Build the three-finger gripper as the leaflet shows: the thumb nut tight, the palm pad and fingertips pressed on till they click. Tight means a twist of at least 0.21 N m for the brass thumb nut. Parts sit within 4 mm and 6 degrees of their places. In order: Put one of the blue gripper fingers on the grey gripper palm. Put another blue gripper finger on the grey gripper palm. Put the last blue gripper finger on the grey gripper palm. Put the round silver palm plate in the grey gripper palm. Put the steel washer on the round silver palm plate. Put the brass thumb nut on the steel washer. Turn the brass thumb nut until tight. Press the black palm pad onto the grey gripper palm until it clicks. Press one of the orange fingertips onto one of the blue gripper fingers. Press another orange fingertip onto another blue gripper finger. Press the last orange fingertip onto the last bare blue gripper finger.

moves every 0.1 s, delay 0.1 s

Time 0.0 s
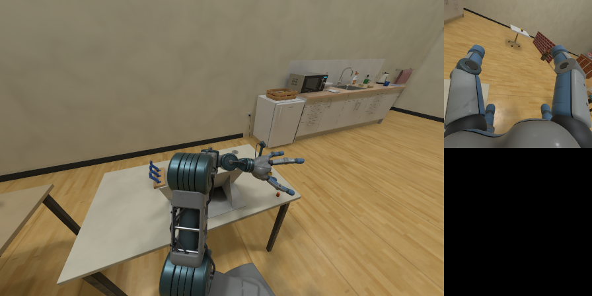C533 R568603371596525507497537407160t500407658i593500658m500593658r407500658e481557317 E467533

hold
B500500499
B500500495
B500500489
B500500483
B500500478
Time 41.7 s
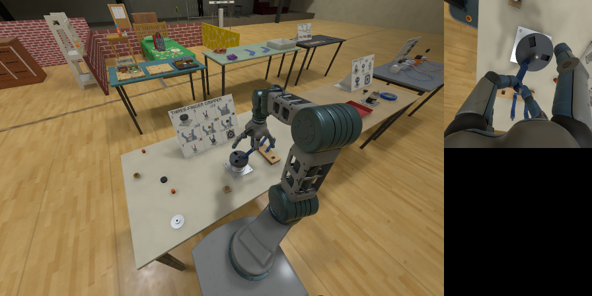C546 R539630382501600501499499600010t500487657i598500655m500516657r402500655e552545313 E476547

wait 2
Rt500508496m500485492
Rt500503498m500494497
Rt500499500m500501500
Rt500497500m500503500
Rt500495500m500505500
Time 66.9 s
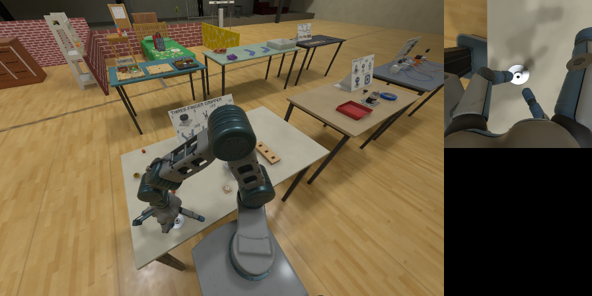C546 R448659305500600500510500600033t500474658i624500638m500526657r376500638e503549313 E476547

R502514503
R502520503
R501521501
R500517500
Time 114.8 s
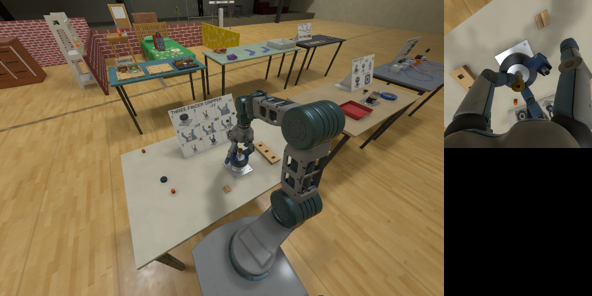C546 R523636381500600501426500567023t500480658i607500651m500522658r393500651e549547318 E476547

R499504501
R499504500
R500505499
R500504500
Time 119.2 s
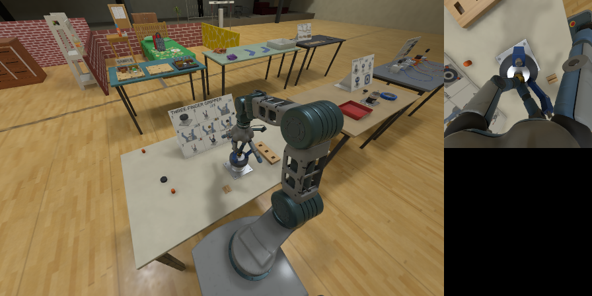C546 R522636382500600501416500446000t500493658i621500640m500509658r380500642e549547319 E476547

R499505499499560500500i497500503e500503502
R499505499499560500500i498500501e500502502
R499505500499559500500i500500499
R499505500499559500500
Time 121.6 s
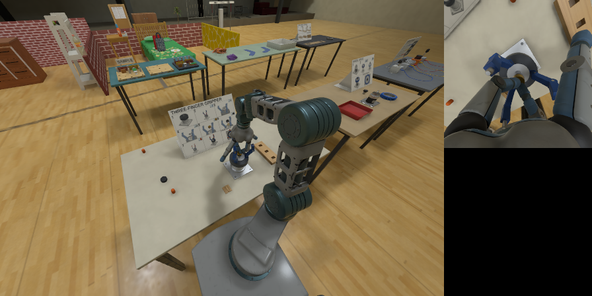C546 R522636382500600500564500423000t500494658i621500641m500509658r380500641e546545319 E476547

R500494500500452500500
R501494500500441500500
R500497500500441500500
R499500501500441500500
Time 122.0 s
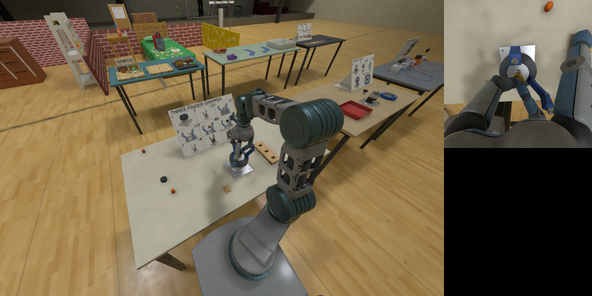C546 R522635382500600500599500489000t500493658i621500641m500509658r380500641e548546318 E476547

R500500500500441500500
R500500500500441500500
R500500500500441500500
R500500500500441500500
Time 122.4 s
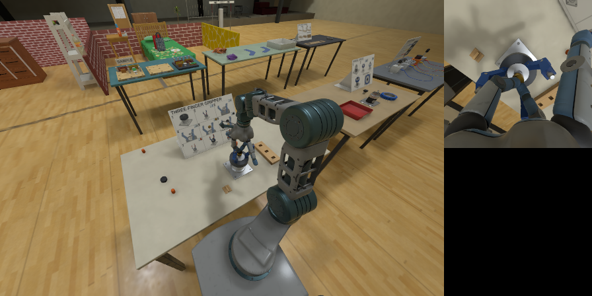C546 R522635382500600500572500569000t500493658i621500641m500509658r380500641e548546318 E476547

R500499500500441500500
R500499500500441500500e503503500
R500500500500441500500
R500501499500441500500
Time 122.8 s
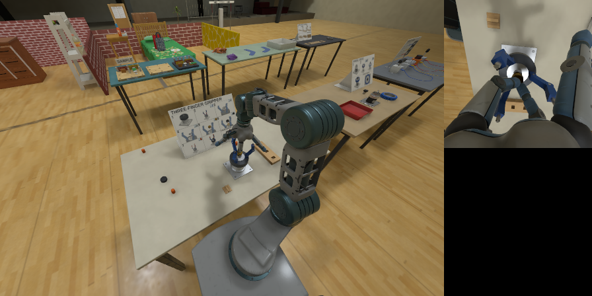C546 R522634382500600500494500600000t500493658i621500641m500509658r380500641e549547319 E476547

R499500500500441500500
R500500500500441500500
R501500500500441500500
R500500500500441500500
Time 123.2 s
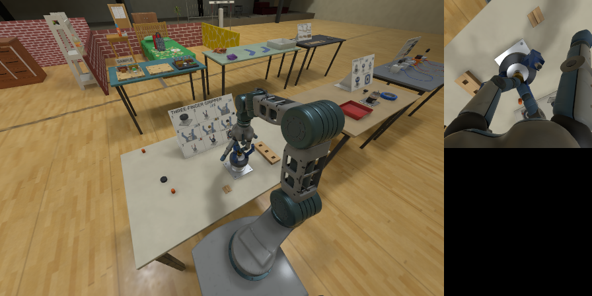C546 R522634382500600500420500560000t500493658i621500641m500509658r380500641e549547318 E476547

R499500500500441500500
R500500500500441500500
R500500500501441499500
R500500500501442500500
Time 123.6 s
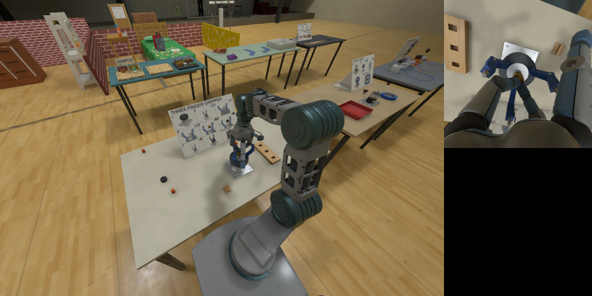C546 R522634382500600500403500477000t500493658i621500641m500509658r380500641e549547318 E476547

R500500500500442500500
R500500501500441500500e502504501
R500501500500441500500
R500504499501441500500
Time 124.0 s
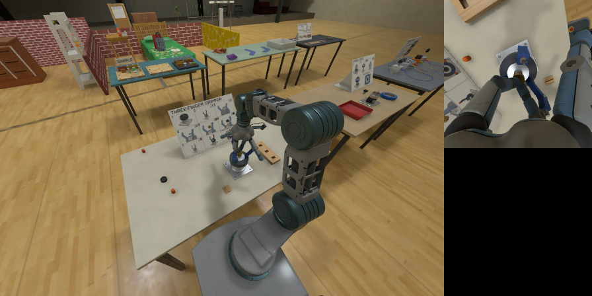C546 R522635382500600499454500411000t500493658i621500641m500509658r380500641e550548319 E476547

R499507500501449500500
R499507500500489500500
R501505500500533500500
R501505500500555500500
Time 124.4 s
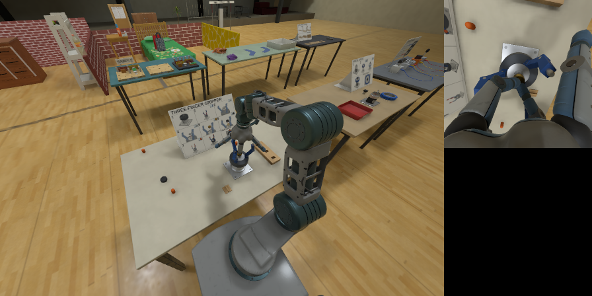C546 R522636382500600500473500404000t500494658i621500641m500509658r380500641e549548319 E476547

R500505500500560500500
R500505500499561500500
R500505499499561500500
R500505499499561500500e500503502
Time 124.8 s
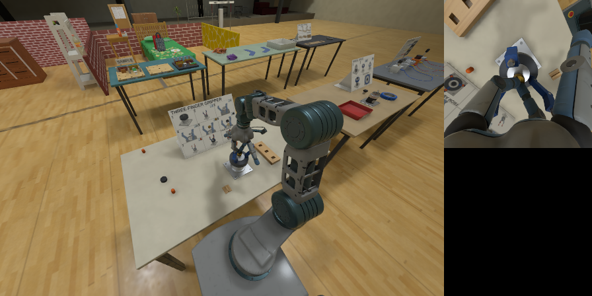C546 R522636382500600501409500459000t500493658i621500641m500509658r380500641e549547319 E476547

R500505499499560500500
R499505499499560500500
R499505499499560500500
R499505499499560500500
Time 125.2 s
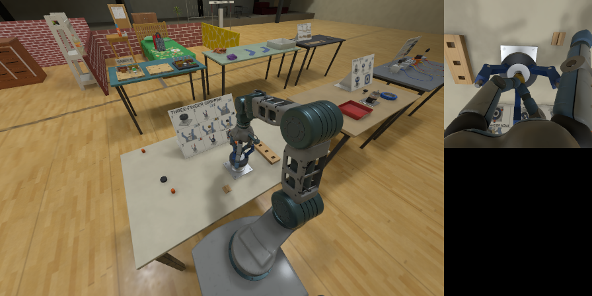C546 R522636382500600500410500543000t500493658i621500641m500509658r380500641e549547319 E476547

R499505499500560500500
R499505500500560501500
R499505500500560501500
R498505500499560501500e501501502
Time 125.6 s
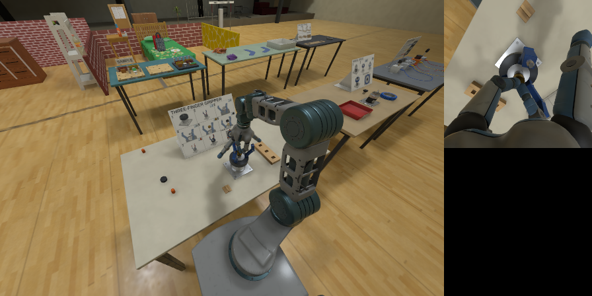C546 R523636382500600500474500597000t500493658i621500641m500509658r380500641e548547319 E476547

R498505500499560500500e501502503
R499505500500560500500
R499505500500561500500
R499505501500561501500
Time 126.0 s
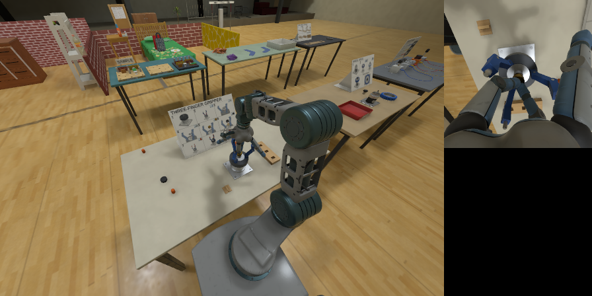C546 R522637382500600500557500582000t500494658i621500641m500509658r380500641e548547319 E476547

R499505501500560501500
R499505501500560500500
R499505501500560500500
R500505500500560500500
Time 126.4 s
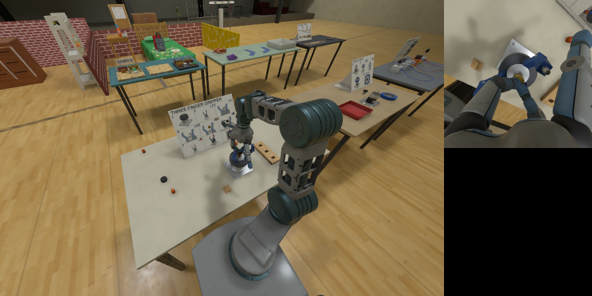C546 R522637382500600500600500510000t500494658i621500641m500509658r380500641e548546319 E476547

R500505500500560500500
R500505500500560500500e500501501
R500505500500557500500e501502501
R500505500500537501500
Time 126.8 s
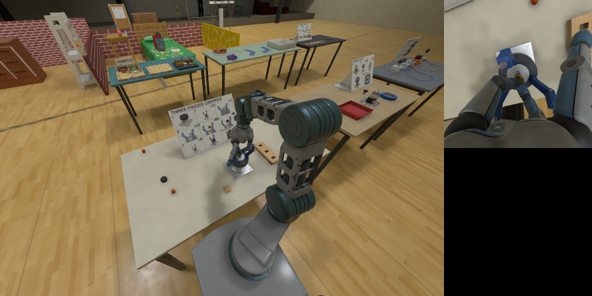C546 R522636382500600501573500432000t500494658i621500641m500509658r380500641e547546319 E476547

hold
hold
hold
R499499500500477499500
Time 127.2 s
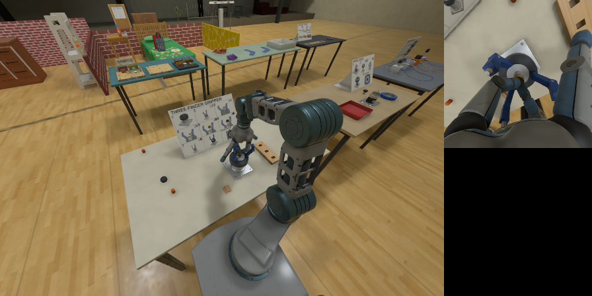C546 R522636382500600501565501424000t500494658i621500641m500509658r380500641e548546319 E476547

R499494500500453499500
R500494500500442500500
R501497500500441500500
R500500500500441500500
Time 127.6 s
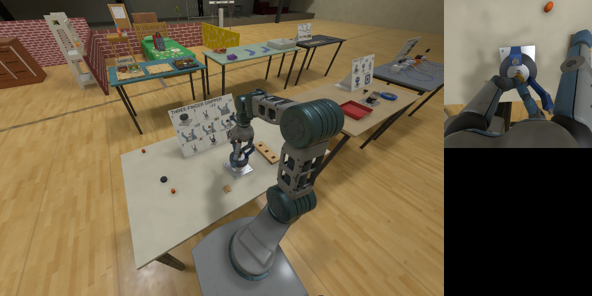C546 R522635382500600501599500489000t500493658i621500641m500509658r380500641e548546318 E476547

R499500500500441500500
R500500500500441500500
R500500500500441500500
R500500500500441500500
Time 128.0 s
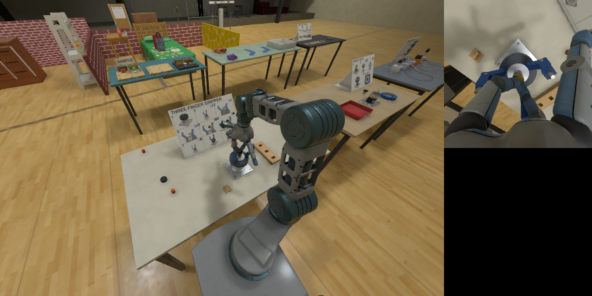C546 R522635382499600500572500569000t500493658i621500641m500509658r380500641e548546318 E476547

R500500500500441500500
R500500501500441499500
R500500501500441499500e502503502
R500500500500441500500
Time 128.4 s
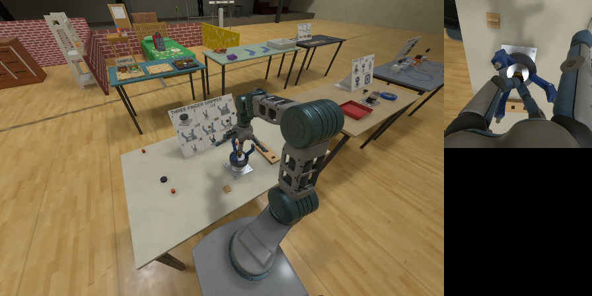C547 R522635382500600500494500600000t500493658i621500641m500509658r380500641e549547318 E476547

R501500499500441500500
R499500500500441500500
R499500500500441500500
R500500500500441500500
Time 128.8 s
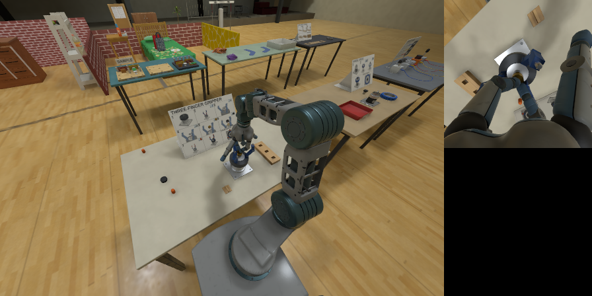C546 R522635382500600500420500560000t500493658i621500641m500509658r380500641e549547319 E476547

R500500500500441499500
R500500500500441499500
R500500500500441500500
R500500500500442500500
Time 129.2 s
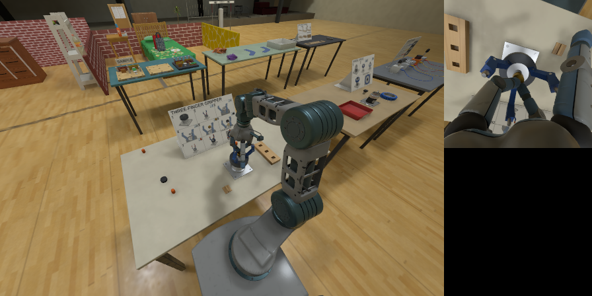C546 R522635382500600499403500477000t500493658i621500641m500509658r380500641e549547319 E476547

R500500500501442500500e502503498
R499500500501441500500
R500500499500441500500
R500504500500441500500
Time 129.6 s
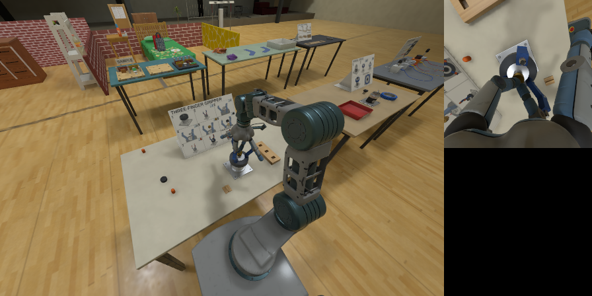C546 R522635382500600500454500411000t500493658i621500641m500509658r380500641e549548319 E476547

R500508500500449500500
R501508500500489500500
R500505500500533500500
R500505500500556500500
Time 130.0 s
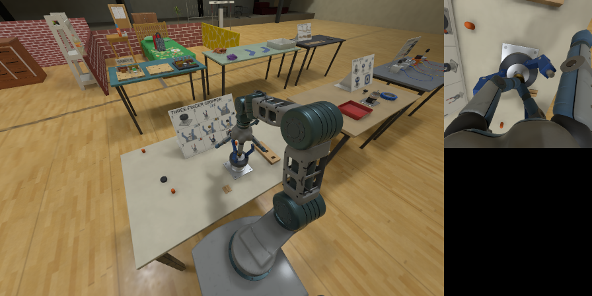C546 R522636382500600500473500404000t500494658i621500641m500509658r380500641e549548319 E476547

R500505500500560500500
R500505500500560499500e499503502
R500505500499561500500
R500505500499561500500
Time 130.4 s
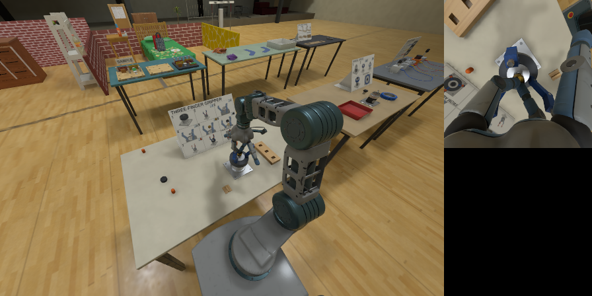C546 R522636382500600501409500459000t500494658i621500641m500509658r380500641e549548319 E476547

R500505500499560500500
R499505500500560500500
R499505500500560500500
R499505500499560500500
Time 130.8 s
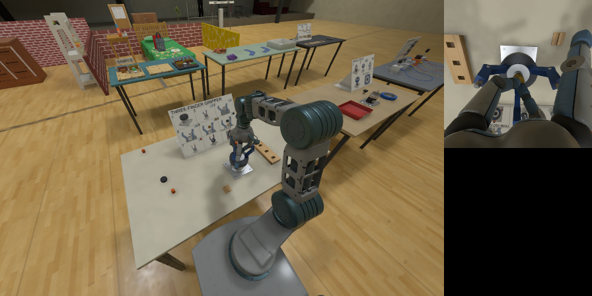C546 R522636382500600500410500543000t500493658i621500641m500509658r380500641e549547319 E476547

R499505500499560500500
R499505500500561501500e501502501
R499505500500561501500e502502501
R499505500500560500500
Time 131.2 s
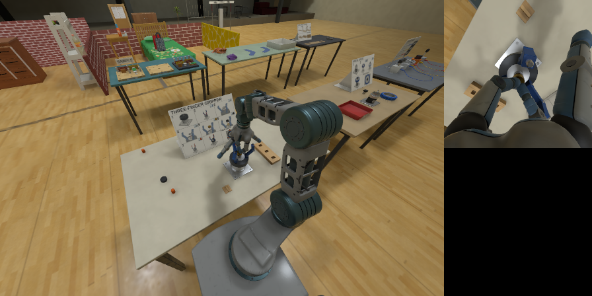C546 R522636382500600500475500597000t500494658i621500641m500509658r380500641e549547319 E476547

R499505500500560500500
R499505500500560500500
R499505501500560501500
R499505501500560501500
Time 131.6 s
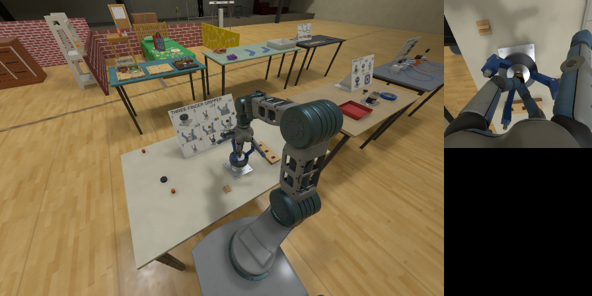C546 R522637382500600500557500582000t500494658i621500641m500509658r380500641e548547319 E476547

R499505501500560500500
R499505501500560500500
R499505501500560500500e501502501
R499505501500560500500
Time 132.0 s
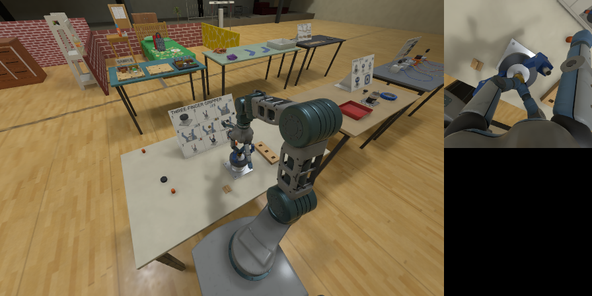C546 R522637382500600500600500510000t500494658i621500641m500509658r380500641e548546319 E476547

R500505500500560501500
R500505500500561501500
R500505500500557500500
R499505500500536500500
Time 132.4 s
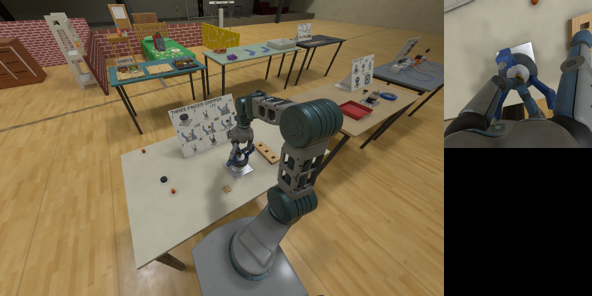C546 R522637382500600501573501432000t500494658i621500641m500509658r380500641e548546319 E476547

R499505500500514500500
hold
hold
R499499500499477500500
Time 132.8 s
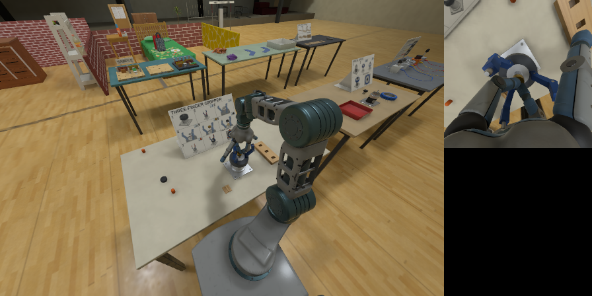C546 R522637382500600501564501424000t500494658i621500641m500509658r380500641e547546319 E476547

R499494500499453500500
R500494500500442500500
R500497500501440500500
R500500500500440500500
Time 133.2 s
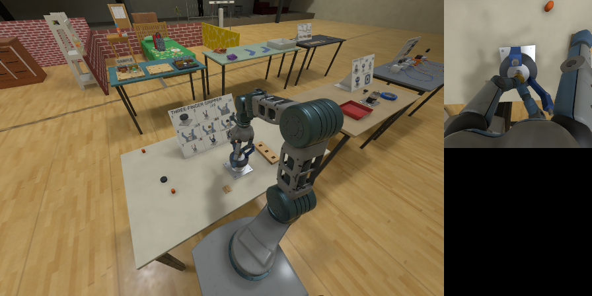C546 R522635382500600500599500490000t500493658i621500641m500509658r380500641e548546318 E476547

R500500500500441500500
R500500500500441500500
R500500500500441500500
R500500500500441500500e503503501
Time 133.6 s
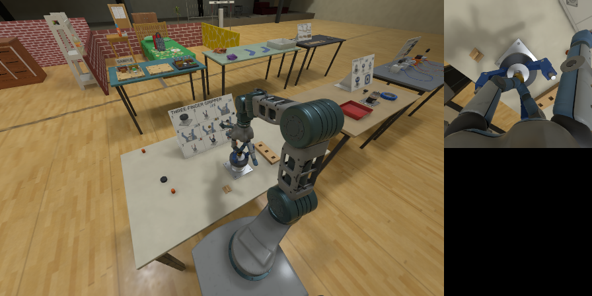C546 R522635382500600500572500569000t500493658i621500641m500509658r380500641e548546318 E476547

R500500500500441500500
R501500500500442500500
R499500501500441500500
R500500500500441500500
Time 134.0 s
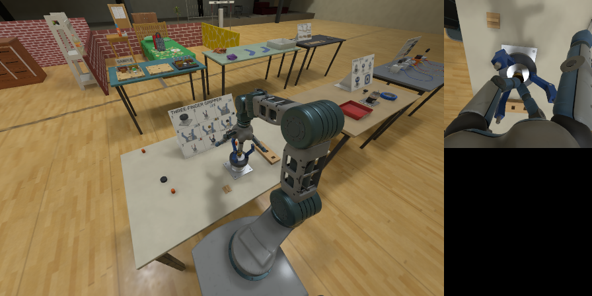C546 R522635382499600500494500600000t500493658i621500641m500509658r380500641e549547319 E476547

R500500499500441500500
R500500500500441500500
R500500500500441499500
R500500500500441499500
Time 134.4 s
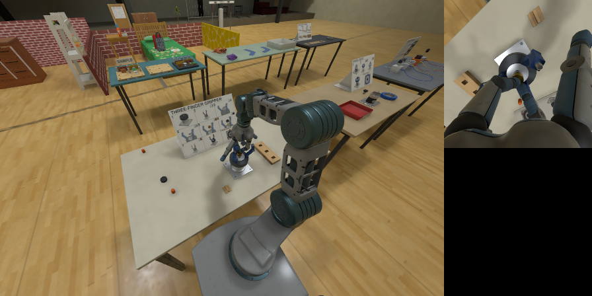C546 R522635382500600499420500560000t500493658i621500641m500509658r380500641e549547319 E476547

R499500500500441500500
R499500500500442500500
R500500500501442500500e503503498
R500500500501441500500
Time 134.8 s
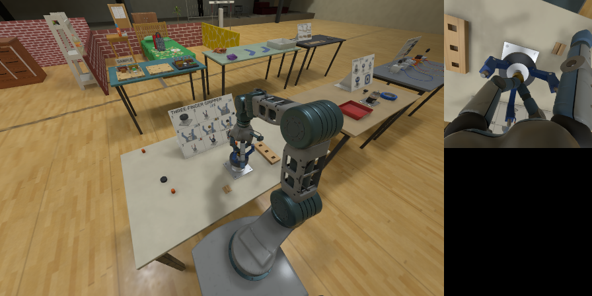C547 R522635382500600500402500478000t500493658i621500641m500509658r380500641e549548318 E476547

R501500500500441500500
R500500501500441500500
R499501500500441500500
R500504499501441500500
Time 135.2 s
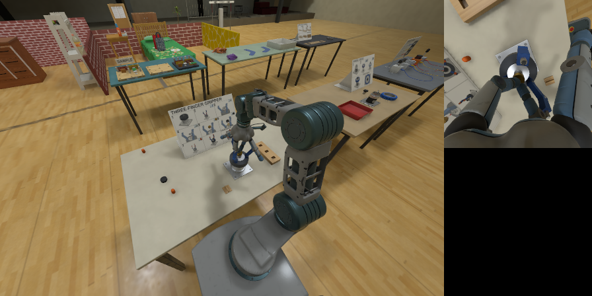C546 R522635382500600500454500411000t500493658i621500641m500509658r380500641e549548319 E476547

R500507500501449500500
R500507500500490500500
R500505500500534500500
R500505500500557500500
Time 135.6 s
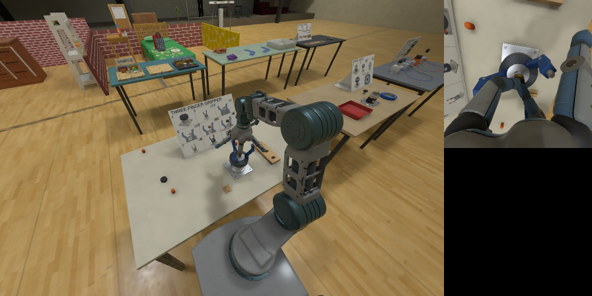C546 R522637382500600500472500404000t500494658i621500641m500509658r380500641e549548319 E476547

R500505500500562500500e500503501
R500505500499563500500
R500505500499563500500
R500505500499562500500
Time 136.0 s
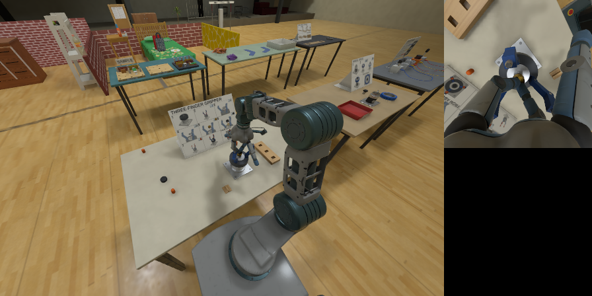C546 R522637382500600500407500462000t500494658i621500641m500509658r380500641e549548319 E476547

R500505500499562500500
R499505500499562500500
R499505500499562500500
R499505500500562500500
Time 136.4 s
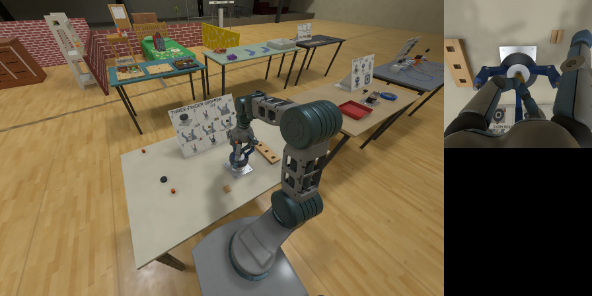C546 R522637382500600500412500548000t500493658i621500641m500509658r380500641e549547320 E476547

R499505500500562500500e501502501
R499505500500562500500
R499505500500562501500
R499505500500562501500
